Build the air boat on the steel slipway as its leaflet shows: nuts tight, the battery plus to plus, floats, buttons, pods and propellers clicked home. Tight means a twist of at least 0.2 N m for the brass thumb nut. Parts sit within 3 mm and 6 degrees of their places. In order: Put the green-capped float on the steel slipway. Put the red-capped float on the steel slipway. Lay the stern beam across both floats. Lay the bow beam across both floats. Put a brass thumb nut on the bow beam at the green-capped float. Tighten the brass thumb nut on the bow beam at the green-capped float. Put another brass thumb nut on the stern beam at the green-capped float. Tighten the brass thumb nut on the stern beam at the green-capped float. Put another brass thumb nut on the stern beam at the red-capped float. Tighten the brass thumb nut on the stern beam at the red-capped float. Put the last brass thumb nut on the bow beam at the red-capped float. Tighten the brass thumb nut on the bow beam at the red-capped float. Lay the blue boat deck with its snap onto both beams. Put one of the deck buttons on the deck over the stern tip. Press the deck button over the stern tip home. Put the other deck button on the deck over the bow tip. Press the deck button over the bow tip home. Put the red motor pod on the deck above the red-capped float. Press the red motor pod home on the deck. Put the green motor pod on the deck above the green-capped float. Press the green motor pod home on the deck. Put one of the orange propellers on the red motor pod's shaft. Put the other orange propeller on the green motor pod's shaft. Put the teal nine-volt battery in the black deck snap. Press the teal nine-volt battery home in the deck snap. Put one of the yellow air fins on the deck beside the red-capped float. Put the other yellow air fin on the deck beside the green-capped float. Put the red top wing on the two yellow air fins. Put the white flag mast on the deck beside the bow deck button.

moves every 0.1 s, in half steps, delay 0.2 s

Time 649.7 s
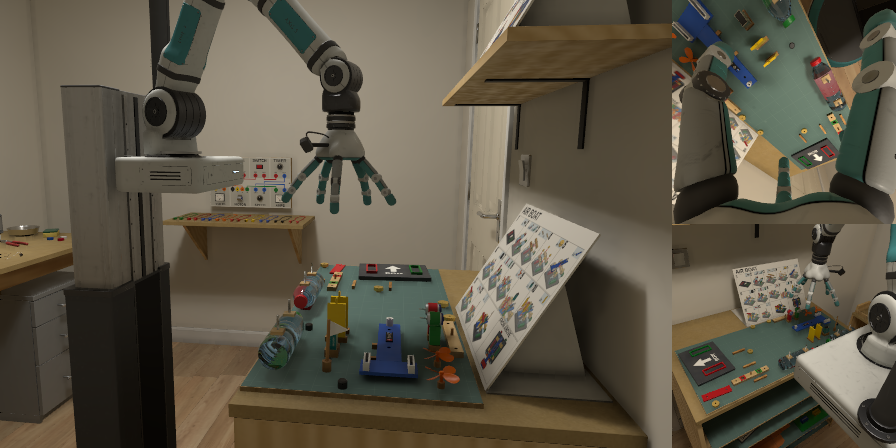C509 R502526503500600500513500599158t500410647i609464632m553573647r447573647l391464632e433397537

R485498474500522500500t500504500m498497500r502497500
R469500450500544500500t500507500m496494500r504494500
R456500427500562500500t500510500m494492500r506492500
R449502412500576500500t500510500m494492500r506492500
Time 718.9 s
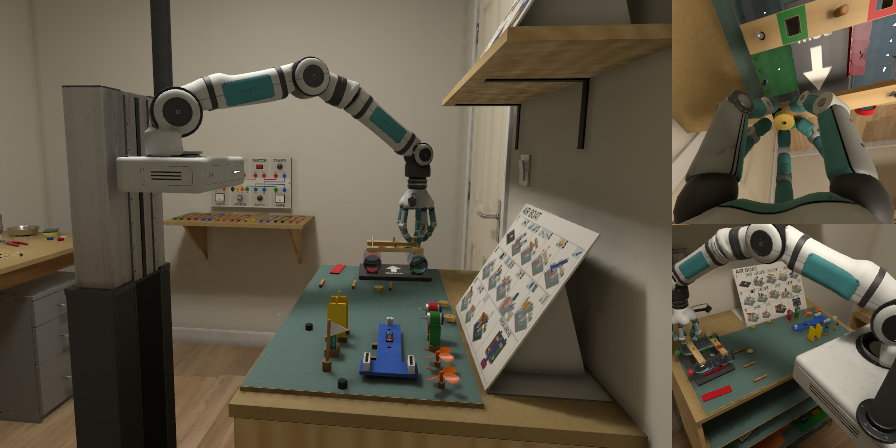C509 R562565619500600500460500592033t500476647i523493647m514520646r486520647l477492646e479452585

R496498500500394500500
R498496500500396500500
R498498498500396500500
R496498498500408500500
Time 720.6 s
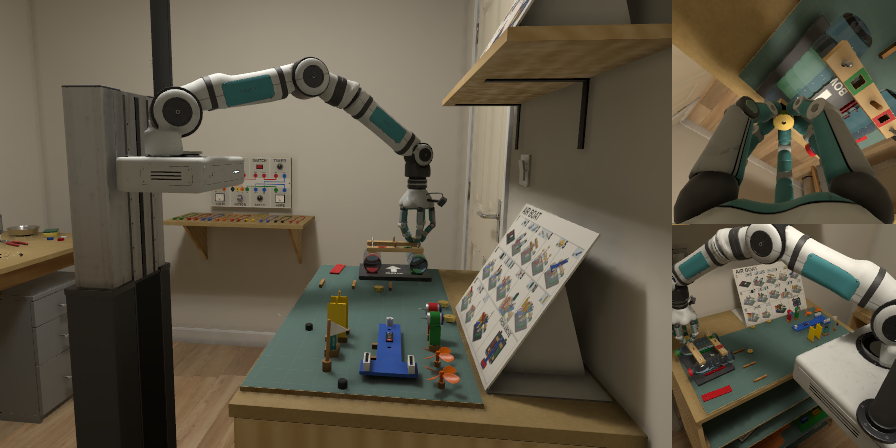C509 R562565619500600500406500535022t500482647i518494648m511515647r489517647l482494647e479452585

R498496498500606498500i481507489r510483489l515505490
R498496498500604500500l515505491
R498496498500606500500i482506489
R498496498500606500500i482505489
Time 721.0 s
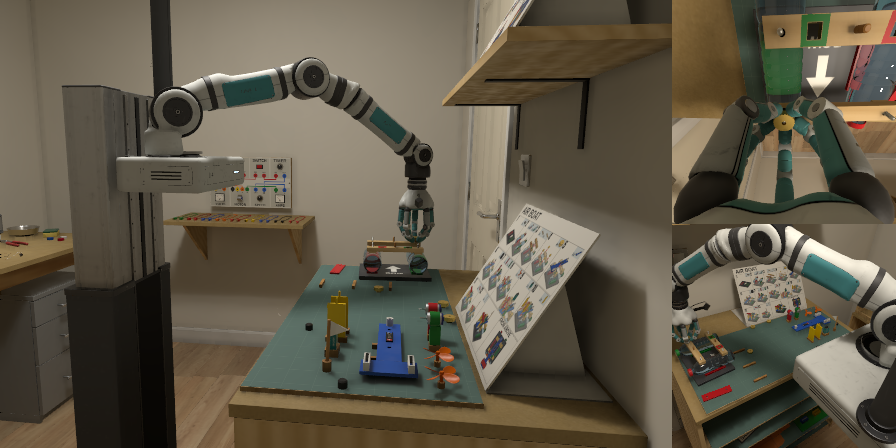C509 R562565619500600499459501591019t500483646i517495646m511514646r491515647l483494646e479452585

R498496498500604498500
R498496498500606498500
R498496498500606500500
R498496498500606500500
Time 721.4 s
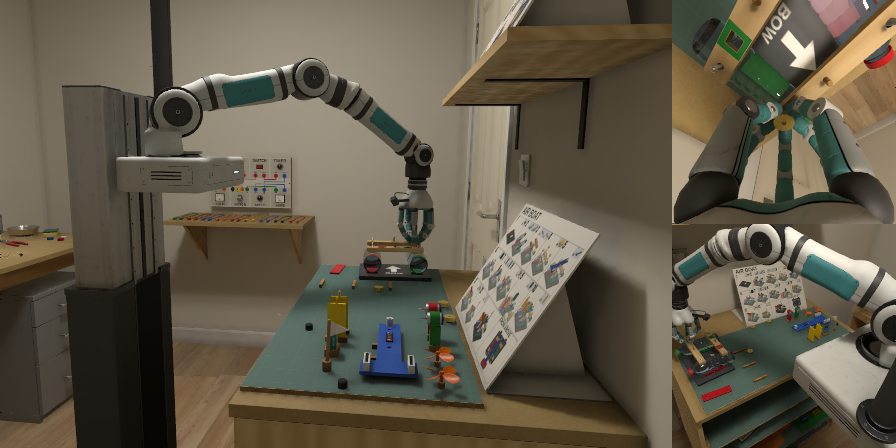C509 R562565619500600499536501593019t500483646i517495647m511514646r491515646l483494646e479453585

R498496498500604498500
R498496498500604498500m489487490r509483490
R498496498500606500500
R498496498500606500500
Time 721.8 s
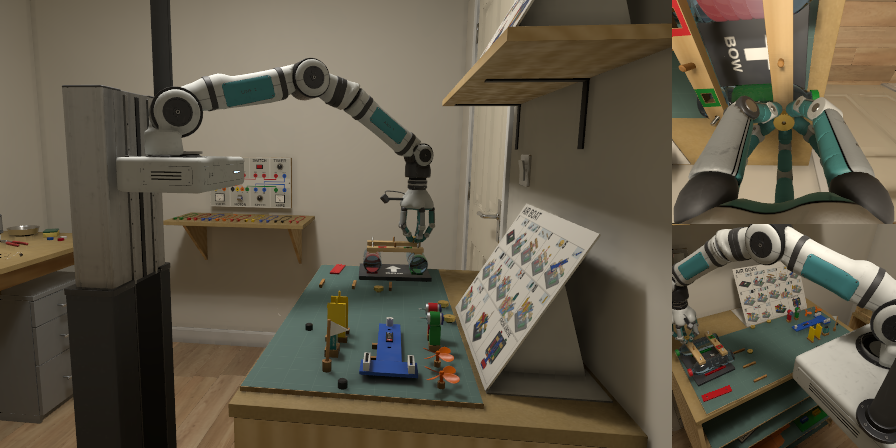C509 R562565619500600499592500540019t500483646i517495646m511514646r491515646l483494646e479453585

R498496498500606498500
R498496498500606498500
R498496498500604498500
R498496498500604500500
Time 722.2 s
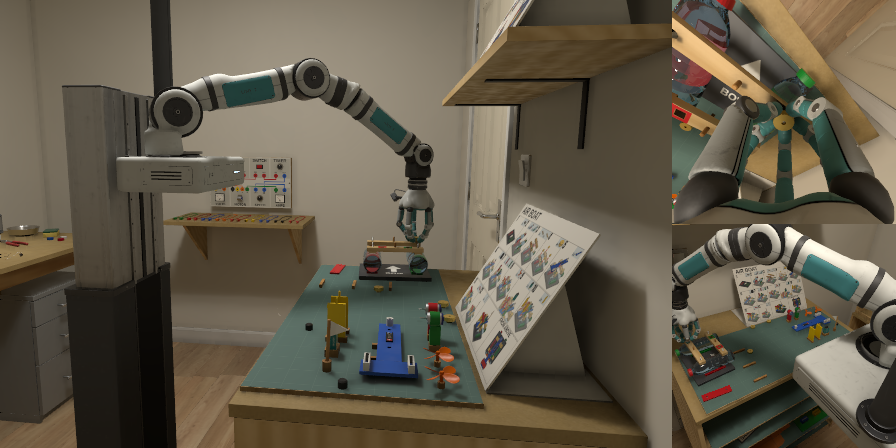C509 R562565619500600499592500462019t500483646i517495646m510514646r491515647l483494646e479453585

R496496498500606500500
R496496498500606498500
R496496498500606498500
R496496498500604500500
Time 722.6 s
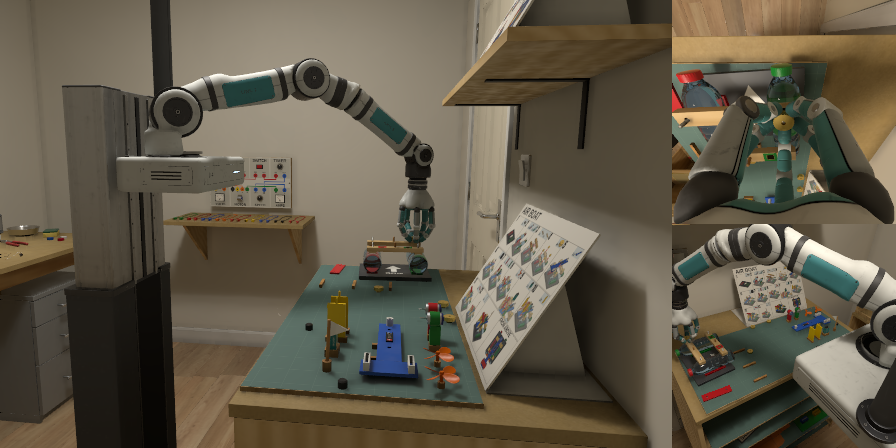C509 R562565619500600499538500407019t500483646i516495646m510514646r490515647l483494646e480453585

R498496498500604500500m490487491r509483489l515507491
R498496498500606498500r507481489
R496496498500606498500r504480490l515506491
R496496498500578500500
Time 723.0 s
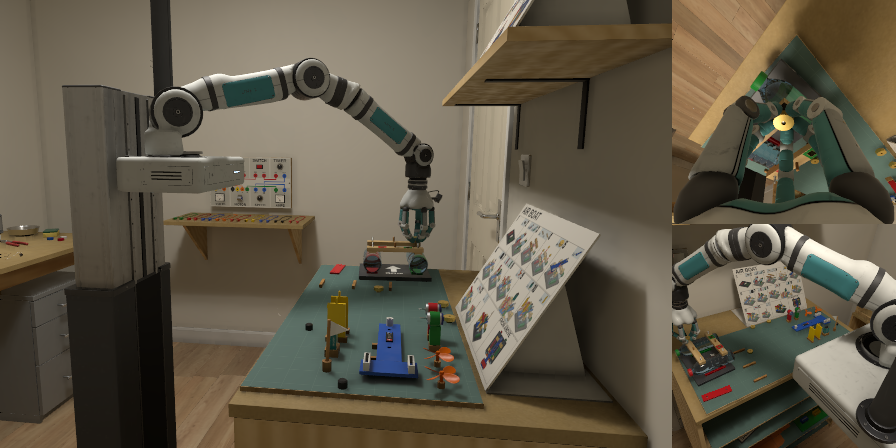C509 R562565619500600499461499408019t500483646i516495646m510514646r493516647l483495646e480453585

R498496498500536500500
hold
Rr504480489
Ri483505490m491488492r506482490
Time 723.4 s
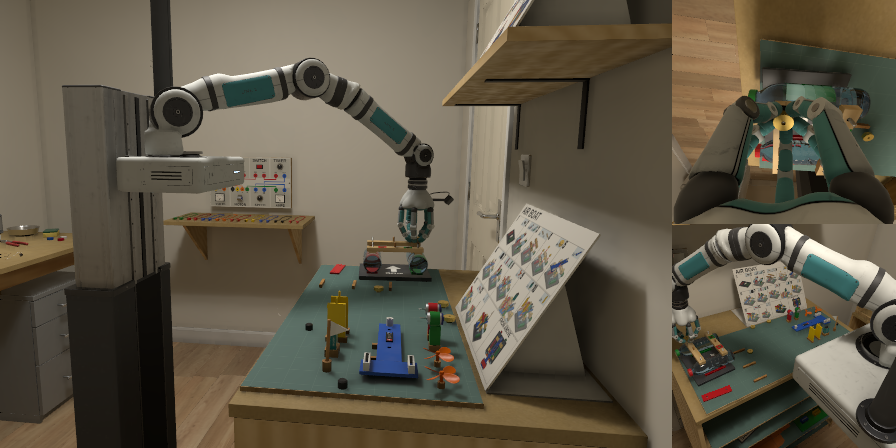C509 R562565619500600500418499442019t500483646i516495646m510514646r492516647l483494646e480453585

Rt500506497i492503496m496494496r503491496l507503496
Rt500499500i500500501m501500500r501500500l500501500
Ri501500500r500501500l499500500
Rt500499500m500501500
R496496500500472500500i500500499r499500500l500500499
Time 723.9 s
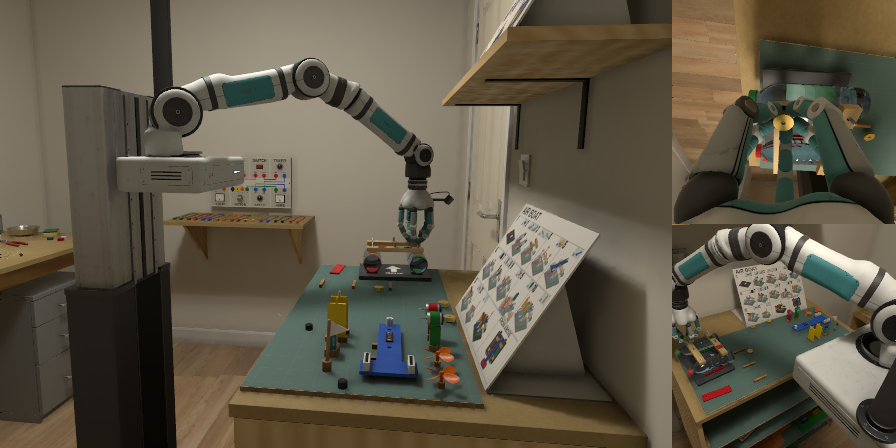C509 R562565619500600500418500443021t500481647i517494647m511515646r492517647l482494646e480453585

R496496500500430500500t500499499i501499499m501501499r499501499l499500499
R496498498500404500500t500495499i505498499m503504499r496504499l495499499
R498498498500396500500t500495500i506498500m504504500r495504499l495499501
R498498498500394500500i504499500r495502500
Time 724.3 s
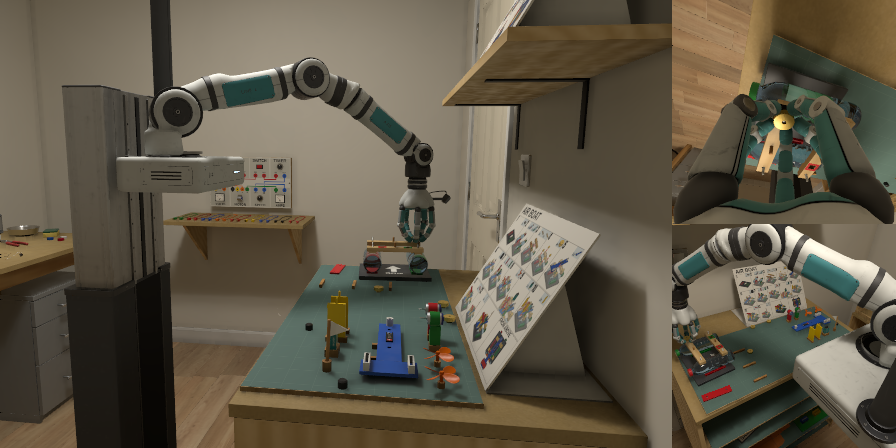C509 R562565619500600499442499418024t500480646i519494646m511517646r490518647l481493646e479453585

R496498498502394500500m501501501l499500501
R496496498502394500500r499499500
R498496498500396500500
R498498498500396500500
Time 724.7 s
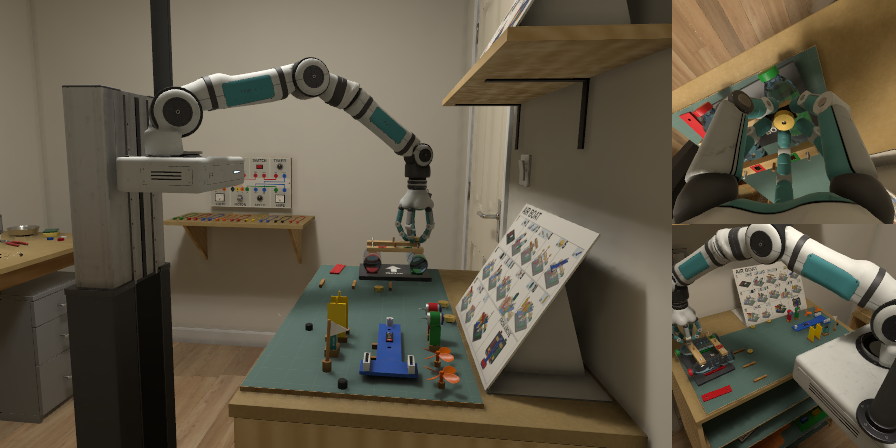C509 R562565619500600500518500402033t500476647i523493646m514520646r486520646l476493647e479452585

R498498498500394500500
R498498498500394500500
R496496498500396500500
R496496498500396500500
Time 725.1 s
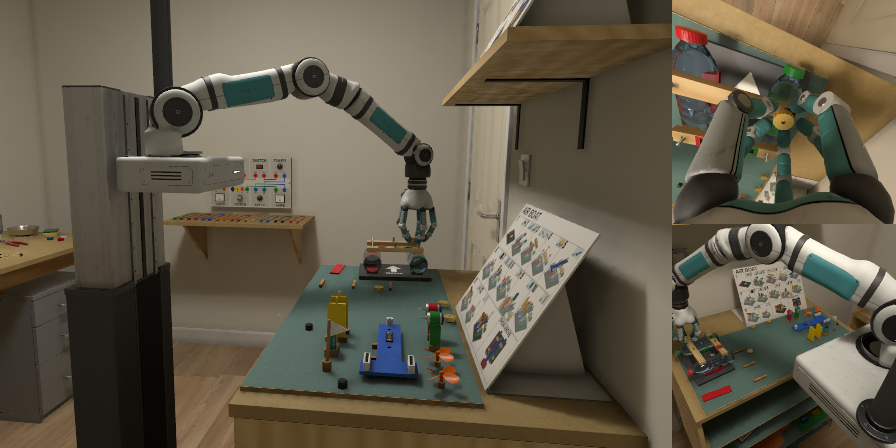C509 R562565619500600500583500444033t500475647i523493646m514520647r486520646l477493647e479452585

R498496498500394500500
R498498500500394500500
R498498500500396500500
R496498498500396500500
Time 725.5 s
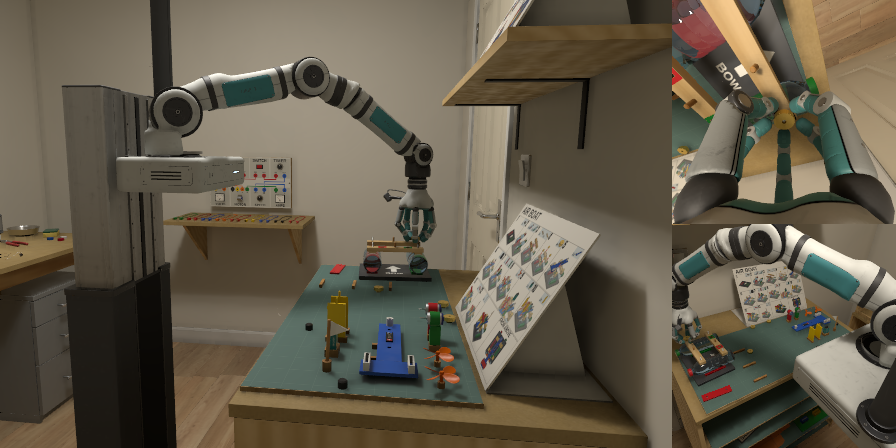C509 R562565619500600500598500520033t500475647i523493646m514520647r486520646l477493647e479452585

R496498498500394500500
R498496498500394500500
R498496498500396500500
R496498498500396500500
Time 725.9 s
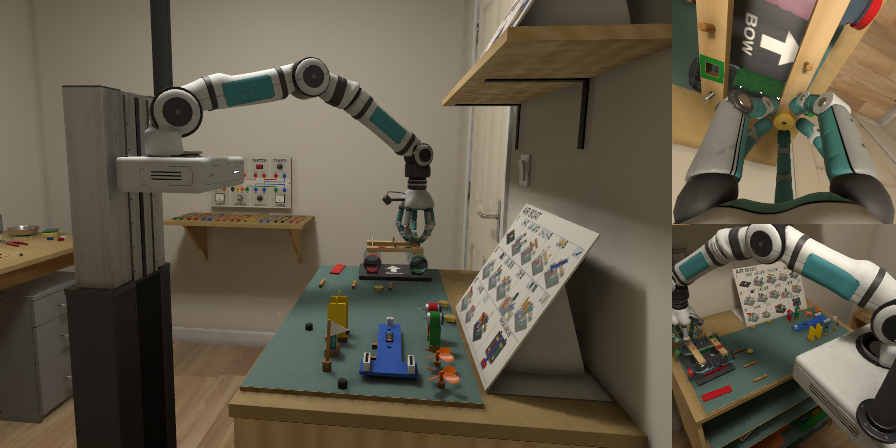C509 R562565619500600500555500584033t500475647i523493646m514520647r486520646l477493647e479452585

R496498498500394500500
R498498498500394500500
R498498498500396500500
R496498498500396500500
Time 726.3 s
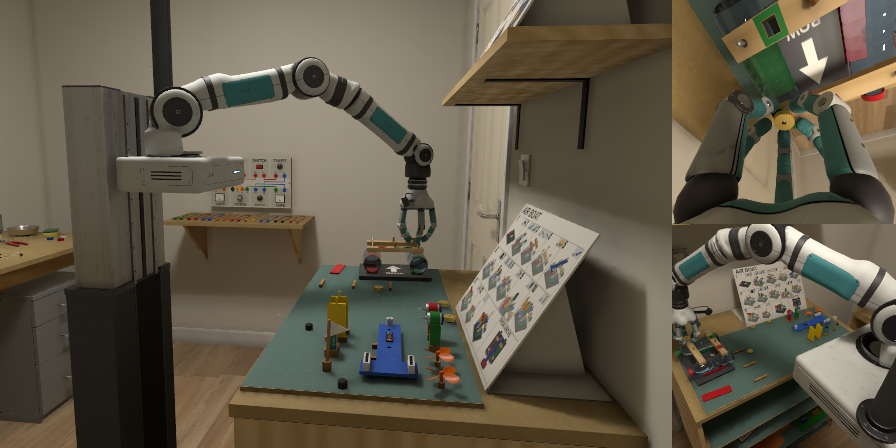C509 R562565619500600500478500598033t500475647i523493646m514520647r486520646l477493647e479452585

R496496500500394500500
R498496500500394500500
R498498498500396500500
R496498498500396500500
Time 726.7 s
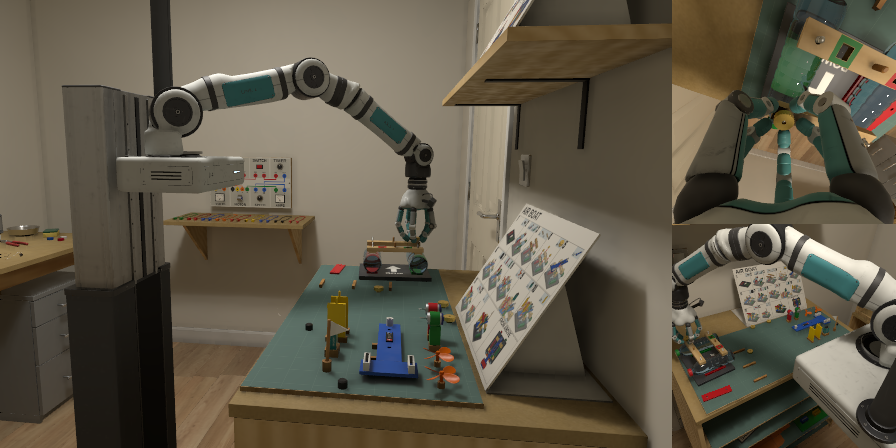C509 R562565619500600500415500553033t500475647i523493646m514520647r486520646l477493647e479453585

R496496498500408500500
R498496498500446500500
hold
hold
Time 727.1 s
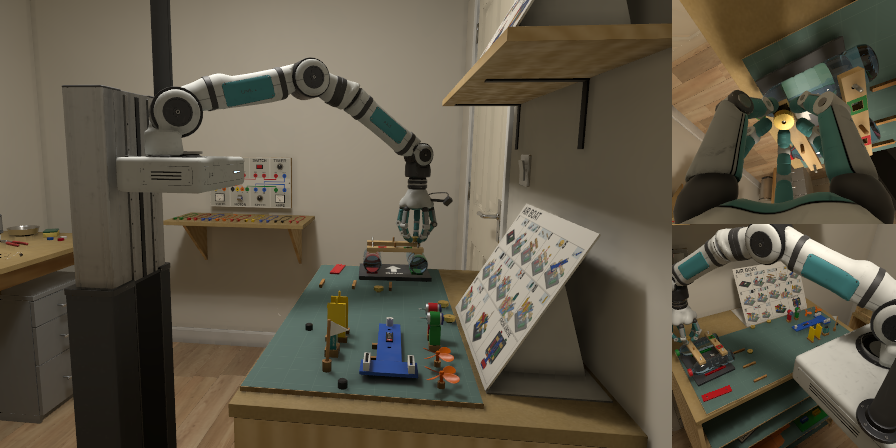C509 R562565619500600499401500486033t500475647i523493646m514520647r486520646l477493647e479453585

Rt500501500l501500500
Rt500504500i497501500m498497500r502497500l504501500
Rt500505500i496501500m497496500l505501500
R496498498502508498500t500505500m497496500r503497500l505501500
R496498498502544498500t500505500i496501500m497496500r503496500l505502500
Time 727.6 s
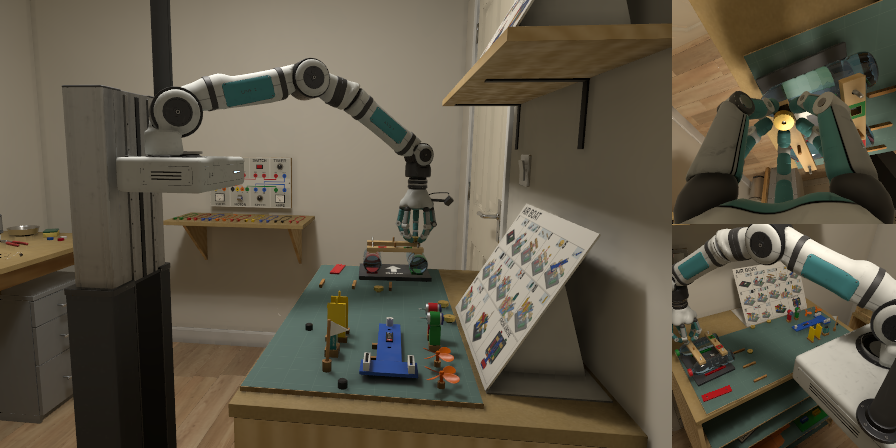C509 R562565619500600499401499483030t500478647i522493646m513519647r486519646l479493647e480453585

R498496498500584500500t500504500i496501500m497496500l504502500
R498496498500602500500t500500499i496501500r503496500l500500499
R496498498500604500500t500504498i497501498m497496497r502497498l505501497
R496498498500604500500t500509496i491503495m493490493r506491494l512503494
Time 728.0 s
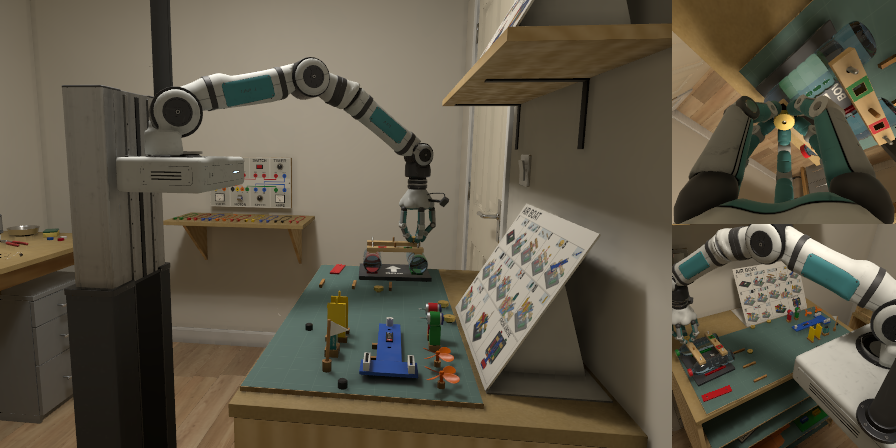C509 R562565619500600500403500525022t500482647i518494647m511516648r489516647l482495648e479452585

R498498498500606500500t500514493i486505491m489486490r509486490l518505490
R498496498500606500500t500514492i485506490m488485489r510485489l519505489
R498496498500606500500i485505491
R498496498500606500500t500513493l518504490
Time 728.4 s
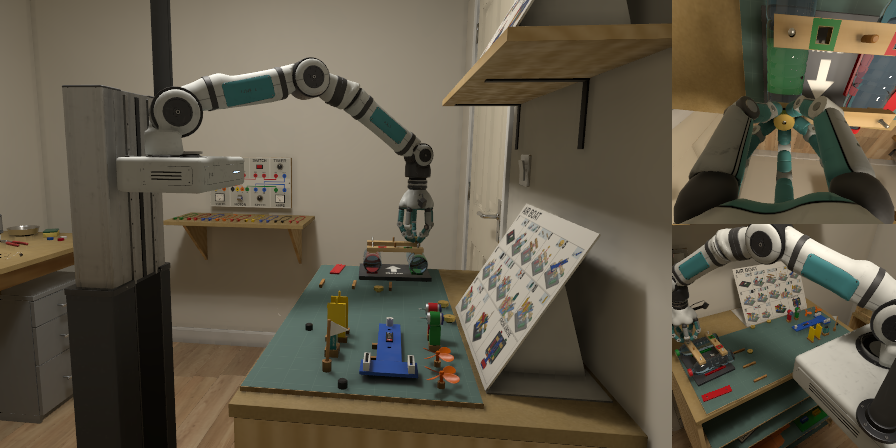C509 R562565619500600500450500587020t500483647i517495646m511514647r490515646l483495646e479452585

R496496498500604500500r510486490l517504490
R496496500500604498500
R498496500500606498500
R498496498500606500500
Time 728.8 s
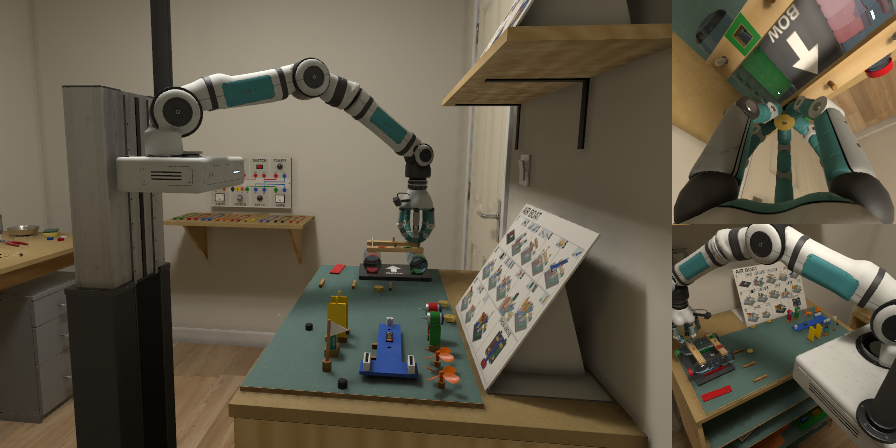C509 R562565619500600500526500596019t500483646i517495645m511514647r490515646l484495646e480453585

R498496498500606500500
R498496498500604500500
R498496498500604500500
R498496498500606498500m487486489r510486491
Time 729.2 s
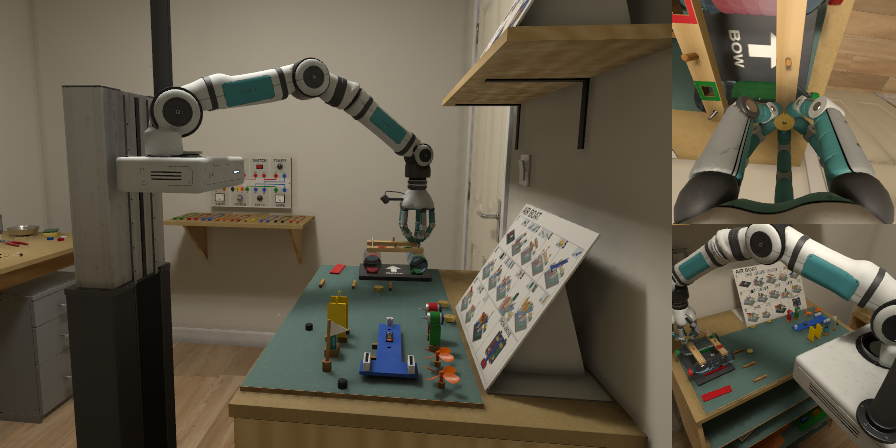C509 R562565619500600499588500548019t500483646i517495645m511514646r490515646l484495646e479453585

R498496498500606498500
R498496498500606500500
R498496498500606500500
R498496498500604498500
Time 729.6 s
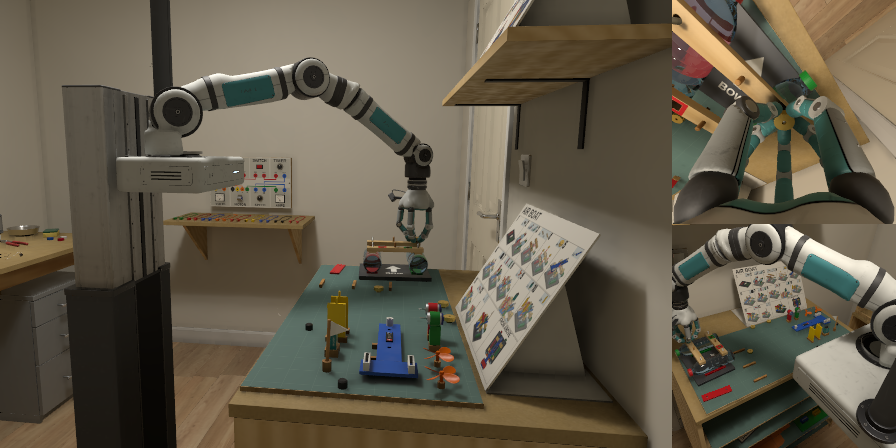C509 R562565619500600499596500472019t500483646i517495645m511514646r490515646l484495646e479453585

R498496498500604498500
R498496498500606498500
R498496498500606500500
R498494498500606500500
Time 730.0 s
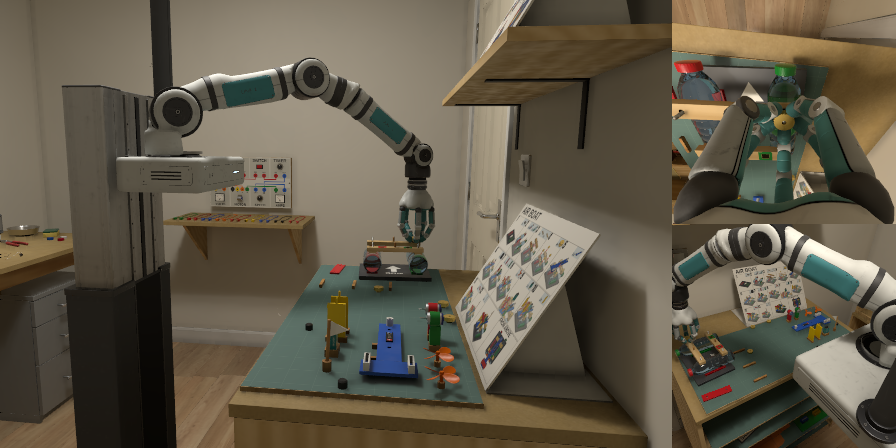C509 R562566619500600500547500412019t500483646i517495645m510514646r490515646l484495646e479453585

R498496498500606498500
R498496498500604498500
R498494498500604500500
R498496498500606500500
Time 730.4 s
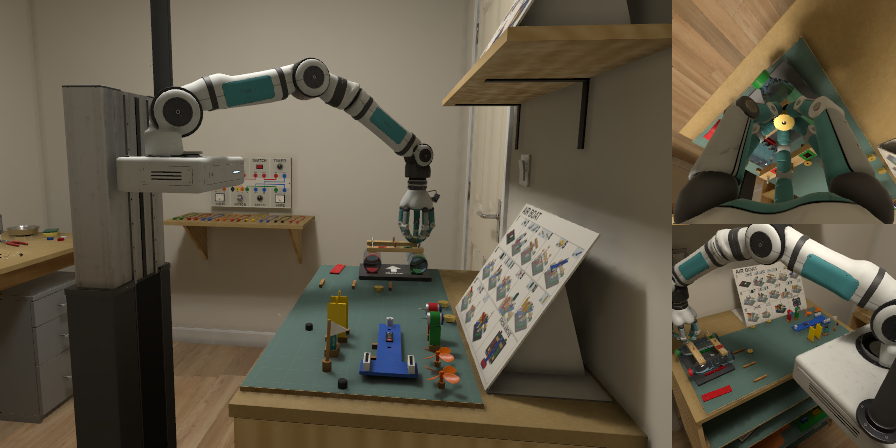C509 R562566619500600500470500405019t500483646i517495645m510514646r490515646l484495646e479453585

R498496498500578498500
R496494498500534498500
R498494498500508500500
Ri485503492m487485489r511486490l516505491
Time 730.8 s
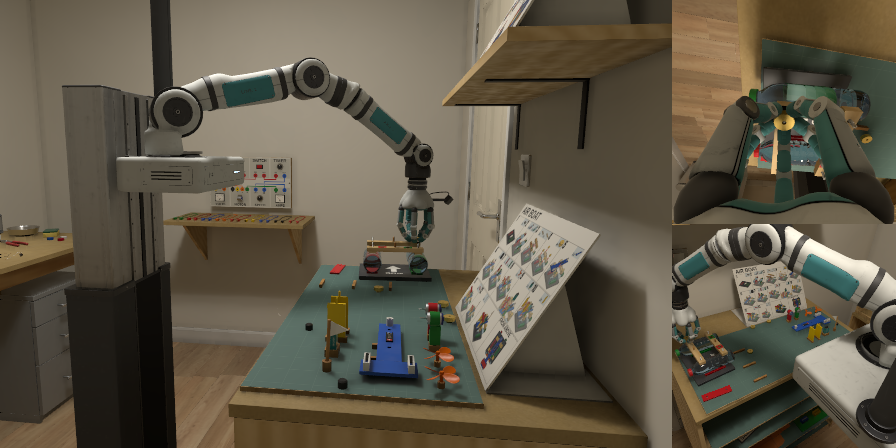C509 R562566619500600500419500442019t500483646i517495645m510514646r490515646l484495646e479453585

Rt500512493i486503492m487486489r510487490
Rt500506497i493501497m494493495r505493496l508502496
Rt500500499i500501500m501500500r500499500l501500500
Rt500499500i501500500r499500500l500500499
R496496498m500501500r500500499l500500499
R496498498500474500500t500499500i501500499m500500499r500500499l500500499
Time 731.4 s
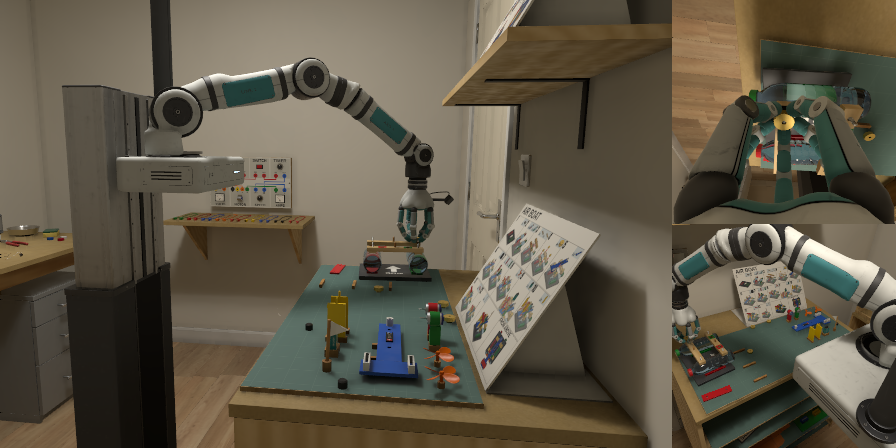C509 R562565619500600500418500442022t500481647i518495646m511515647r489516647l482494647e479453585

R496498498500430500500i501499499m501501499r500501499l499499499
R496496498500402500500t500495500i505498500m503504500r498504500l495498500
R496496498500396500500m503504500r497504500l495499500
R498498498500394500500i504498501r498503500
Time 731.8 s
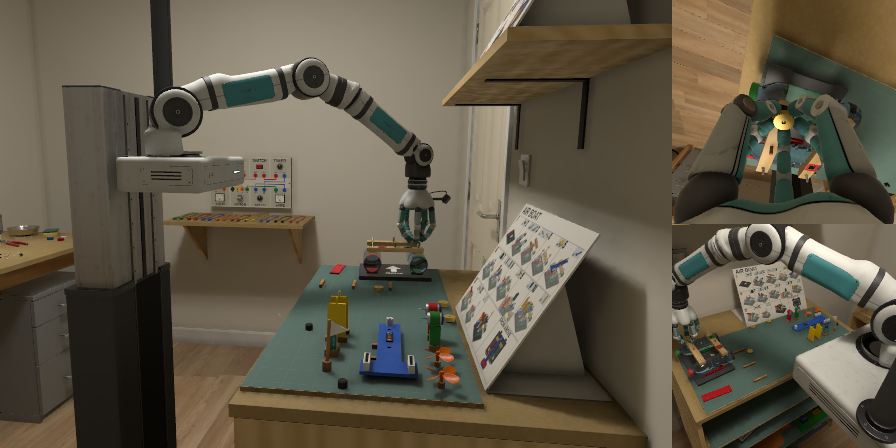C509 R562565619500600500442500418024t500480647i519494645m512516646r488517646l481493646e479453585

R498498498500394500500i501499501m501501500r499501500
R496498498500396500500
R496498498500396500500
R498498500500394500500
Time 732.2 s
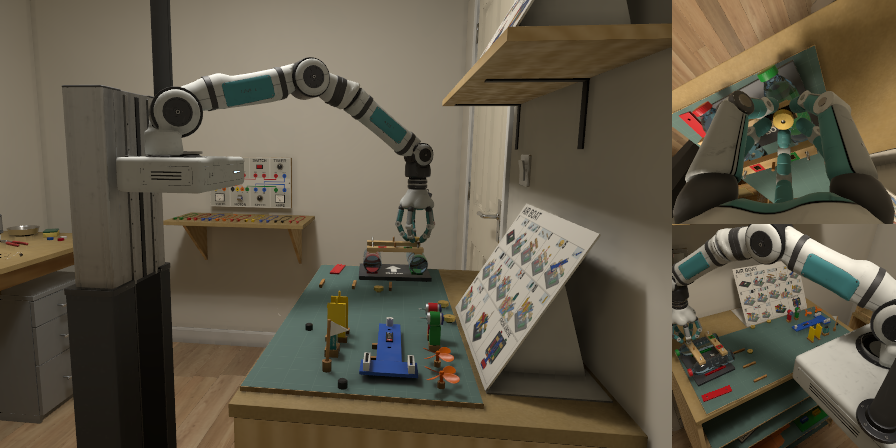C509 R562565619500600499518499402033t500476647i523492646m514520646r486520646l476492646e479452585

R498498500500394500500
R498498498500394502500
R496496498500396502500
R496496498500396500500
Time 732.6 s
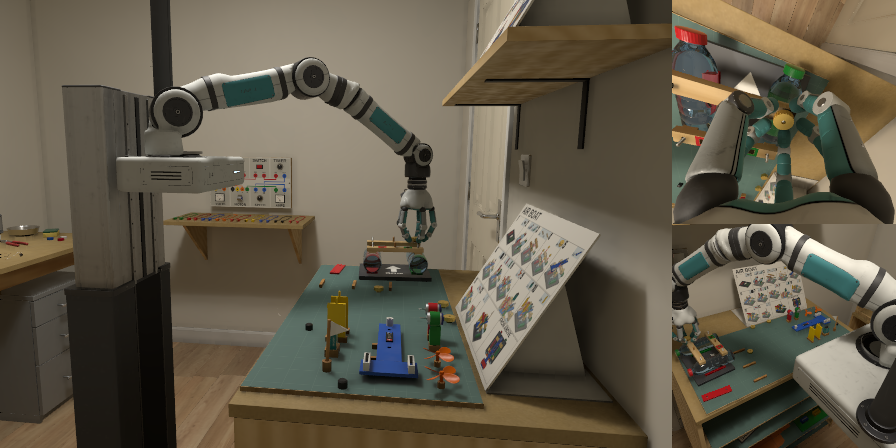C509 R562565619500600499583500444033t500476647i523492647m514520646r486520646l476492646e479452585

R498496498500394500500
R498498498500394500500
R496498498500396500500
R496498498500396500500
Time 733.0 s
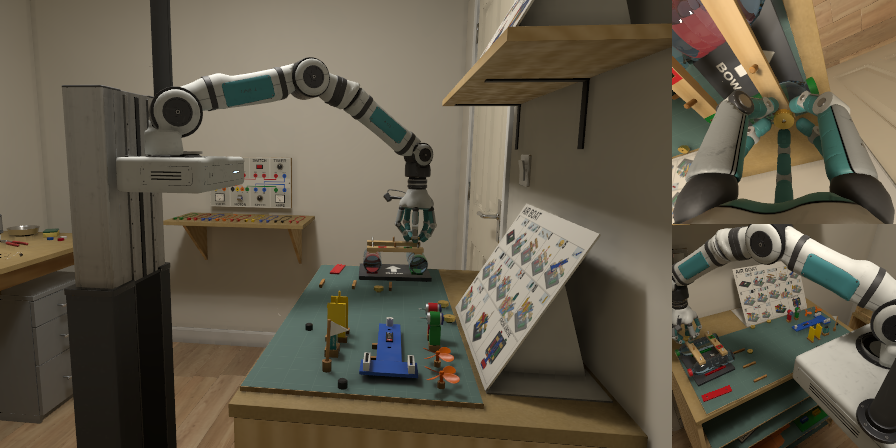C509 R562565619500600499598500520033t500476647i523492647m514520646r486520646l476492646e479452585

R498496498500394500500
R498498498500394500500
R498498498500396500500
R496498500500396502500
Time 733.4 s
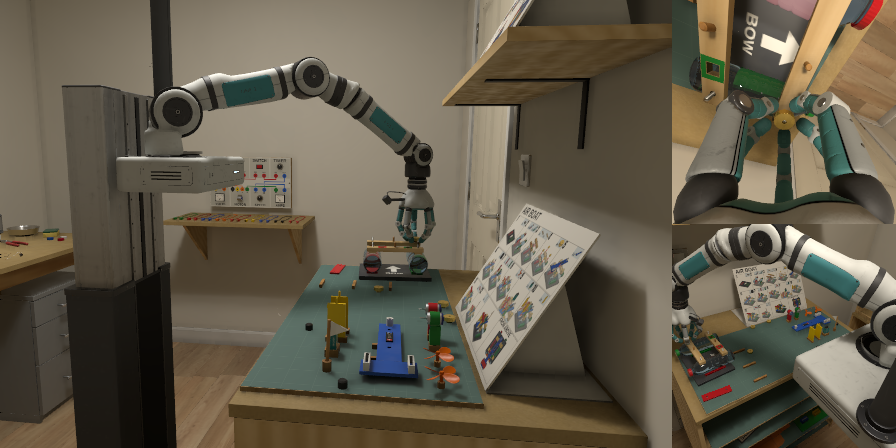C509 R562565619500600500554500584033t500476647i523492647m514520646r486520646l476492646e479452585

R496496500500394500500
R498496498500394500500
R498496498500396500500
R496498498500396500500
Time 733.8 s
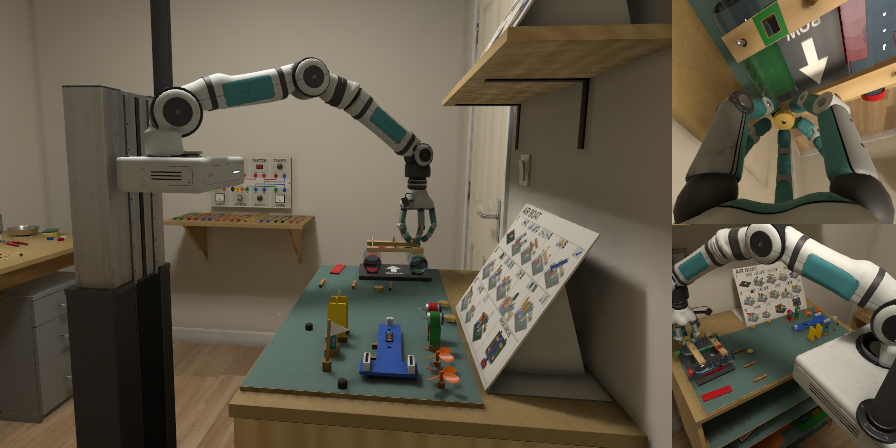C509 R562565619500600500478500598033t500476647i523492647m514520646r486520646l476492646e479452585

R496498498500394500500
R498498498500394500500
R498498498500396500500
R496498498500396500500
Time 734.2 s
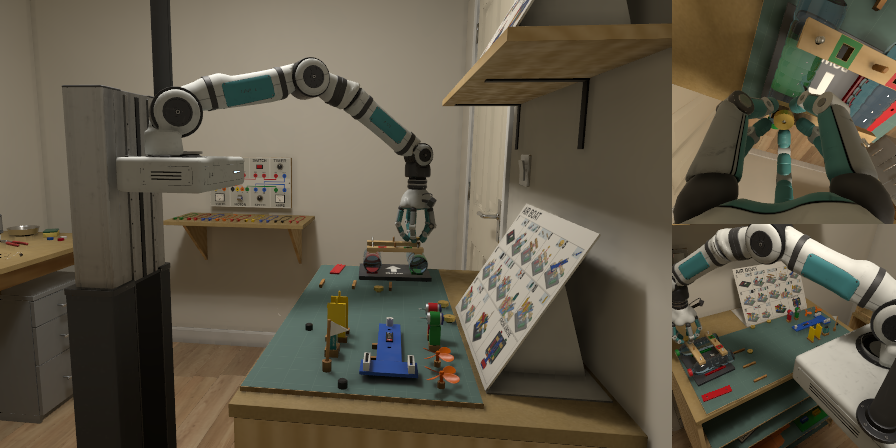C509 R562565619500600500415500553033t500476647i523492647m514520646r486520646l476492646e479452585

R496496498500408500500
R498496498500446500500
hold
hold
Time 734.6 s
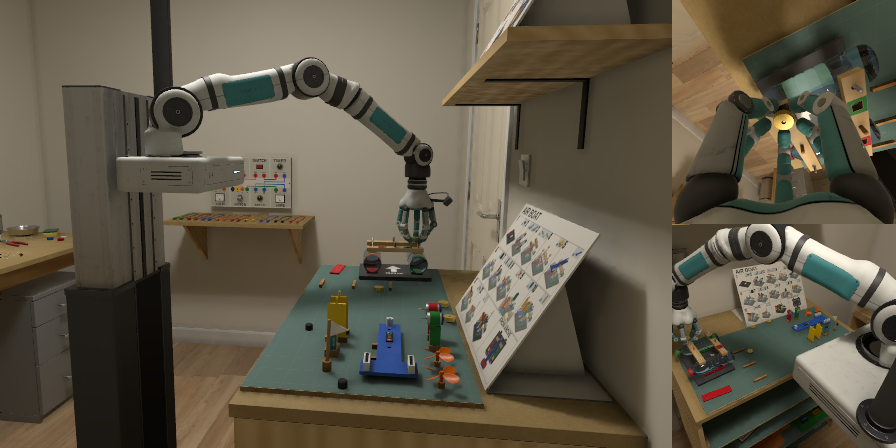C509 R562565619500600499401500486033t500476647i523492647m514520646r486520646l476492646e479452585

Rt500501500
Rt500505500i496501500m498497500r502497501l504501500
Rm497496500r504495501
R496498500500508500500t500506500i495502500r503496500l505501500
R496498500500544500500t500505500i495502500m497496500r503495500l505502500
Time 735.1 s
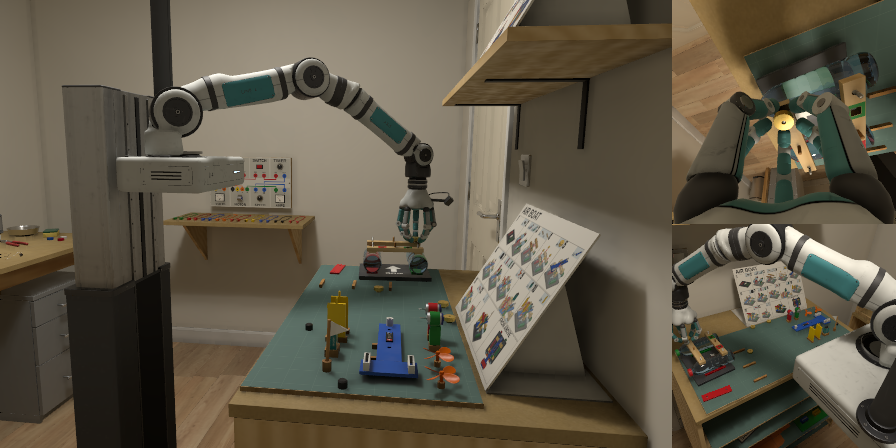C509 R562565619500600499401500483029t500478647i522493647m514519647r486519647l478493647e479453585

R498498498500584500500t500501500i495502500m497496500r503496499l505502500
R496498498500602500500t500503499i498501499m499498499r502497499l502501499
R496498498500604498500t500508496i492503495m494493495r506491494l508502495
R498498498500604498500t500513493i486505491m490488491r509486490l514504491
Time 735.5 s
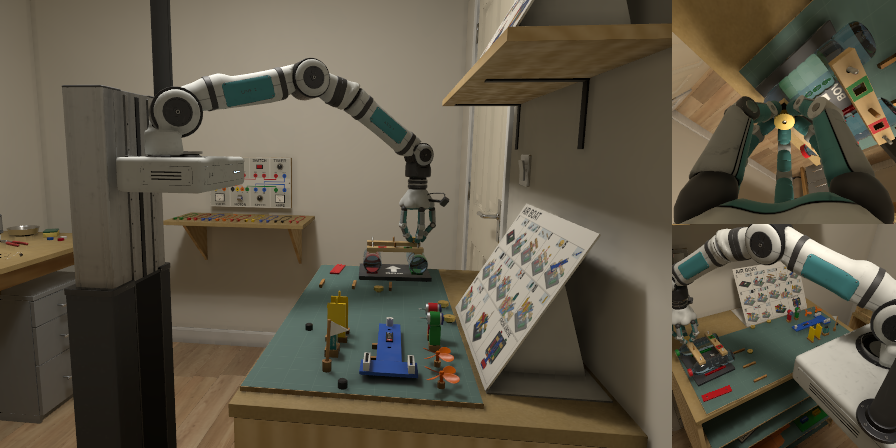C509 R562565619500600499403500525022t500481648i518494647m512515647r489516648l482494647e479453585

R498496498500606500500t500514492i483506490m488486490r511484489l517505490
R498496498500606500500i484506490l516504491
R498496498500606498500
R498496500500606498500
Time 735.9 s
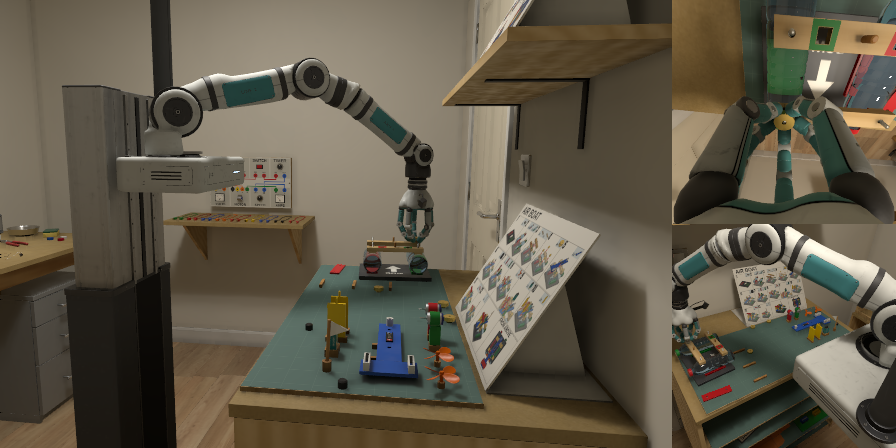C509 R562565619500600499450500587019t500483647i516494646m511514646r490515647l483495646e479453585

R498496500500604500500m488488490
R498496498500604500500
R498496498500606498500
R498496498500606498500
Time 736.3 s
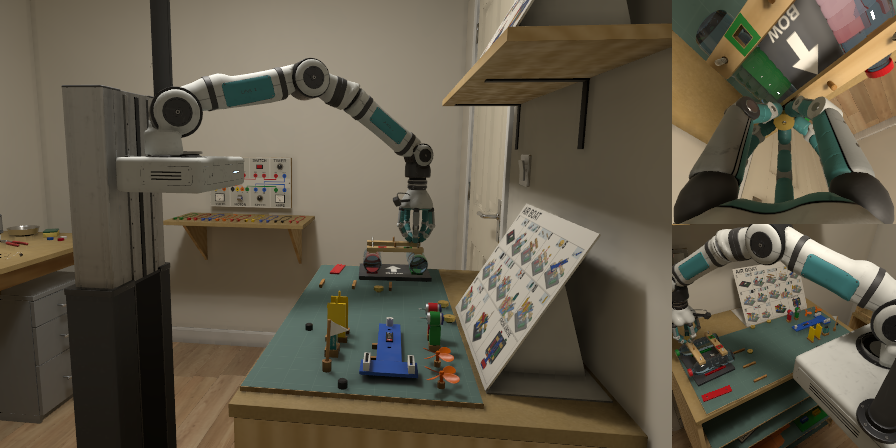C509 R562566619500600499526501596019t500483647i516494646m511514646r490515646l483495646e480453585

R498496498500606500500m487488490r510484489l516502491
R498496498500606500500
R498494498500604498500i485507491m487489490r510484489
R498494498500604498500
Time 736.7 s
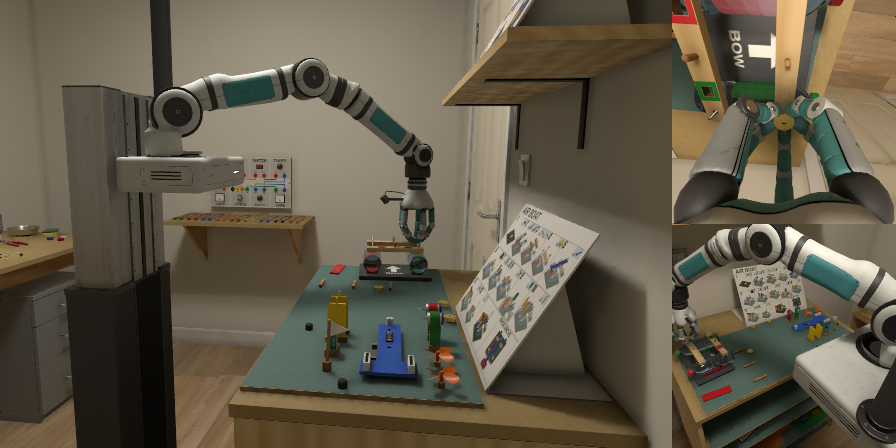C509 R562566619500600499588501548019t500483647i516494646m511514646r490515646l483495646e479453585

R498496498502606498500
R498496498502606500500
R498496498500606500500
R498496498500606500500i484504491m490487491r513486489l514505492
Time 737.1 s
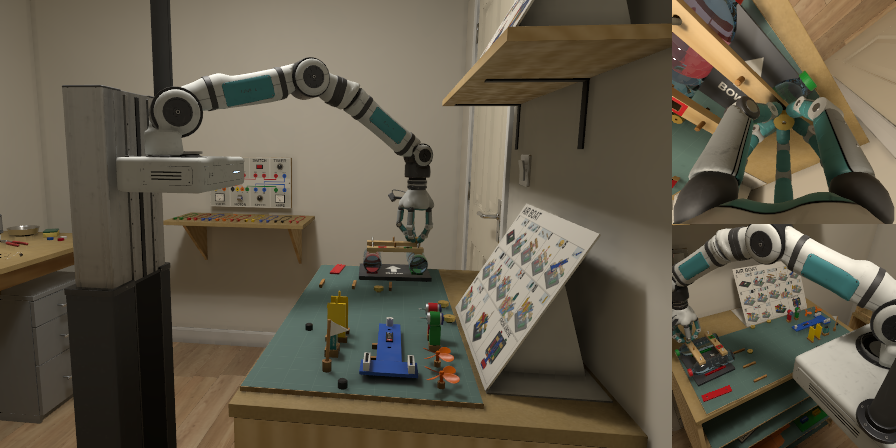C509 R562565619500600500596500472019t500483647i517496646m510515646r488514646l484493646e479452585

R498496498500606498500
R498494498500604498500
R498494498500604500500
R498494498500606500500
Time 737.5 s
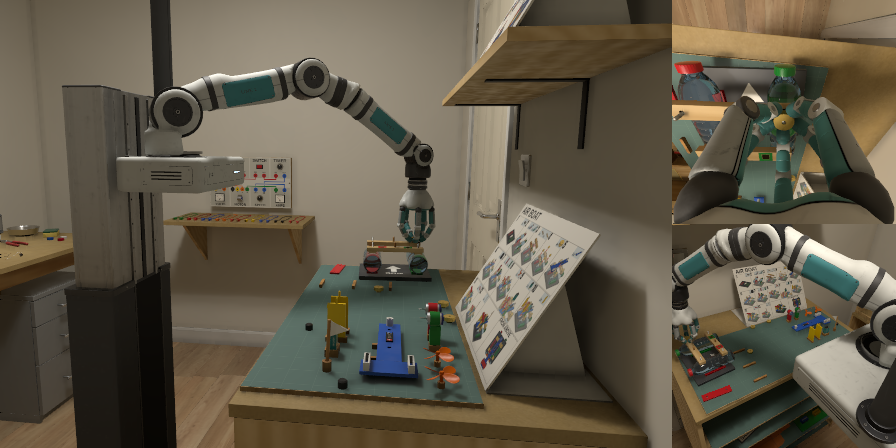C509 R562566620500600500547500412019t500483647i516495646m510515646r489514646l484494646e480453585

R496494498500606498500
R496494498500606498500
R498494498500606500500
R498494498500604500500
